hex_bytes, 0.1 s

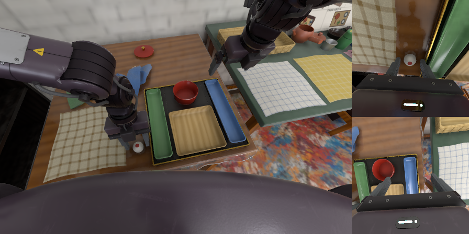R 171 308 356, -7 94 33, 98 1 20, 110. L -127 441 151, 5 97 -24, 98 0 21, 54. Base. Head 0 60. Camera 1169, 0 87 50, 100 0 0

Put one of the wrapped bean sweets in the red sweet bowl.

80080080080080080000080380081F800800800825800800800800800
